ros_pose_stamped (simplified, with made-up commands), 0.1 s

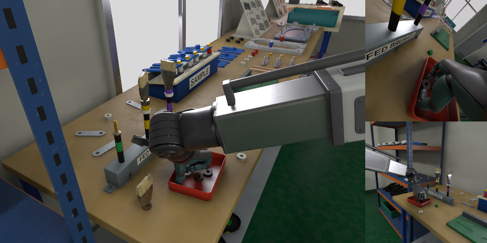R 617 91 1, 0 0 -100, 0 -100 0, 10, tips 18 26 105, 18 68 105, 7 33 77, -8 29 70, -17 31 62. Camera 382 533 480, 42 -74 -53, -87 -49 0
pose: {position: {x: 0.6169, y: 0.0907, z: 0.0008}, orientation: {x: -1.000, y: 0.002, z: -0.001, w: 0.001}}
gripper: {position: 0.0096}
thumb: {thumb_x: 0.0176, thumb_y: 0.0259, thumb_z: 0.1046}
index: {index_x: 0.0182, index_y: 0.0676, index_z: 0.1048}
middle: {middle_x: 0.0066, middle_y: 0.0334, middle_z: 0.0769}
ring: {ring_x: -0.0077, ring_y: 0.0291, ring_z: 0.0700}
little: {little_x: -0.0172, little_y: 0.0306, little_z: 0.0621}

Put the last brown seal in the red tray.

pose: {position: {x: 0.6169, y: 0.0906, z: 0.0007}, orientation: {x: -1.000, y: 0.002, z: 0.000, w: 0.002}}
gripper: {position: 0.0175}
thumb: {thumb_x: 0.0168, thumb_y: 0.0223, thumb_z: 0.1041}
index: {index_x: 0.0162, index_y: 0.0756, index_z: 0.1058}
middle: {middle_x: 0.0066, middle_y: 0.0354, middle_z: 0.0839}
ring: {ring_x: -0.0087, ring_y: 0.0311, ring_z: 0.0750}
little: {little_x: -0.0171, little_y: 0.0306, little_z: 0.0641}
